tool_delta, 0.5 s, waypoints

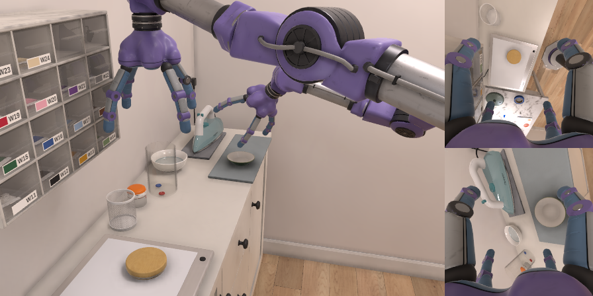R 76 508 1444, -52 73 44, -7 48 -87, 195, tips 0 -110 179, 110 0 178, 0 109 179, -110 0 179. L -152 284 857, 0 100 1, 71 -1 70, 195, tips 0 110 179, 110 0 179, 0 -110 179, -110 0 179. Camera 693, 0 39 92, 100 0 0

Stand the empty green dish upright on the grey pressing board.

R502503469499500500500t500500500i501501500m500500500r501500500 L500500500500500500500
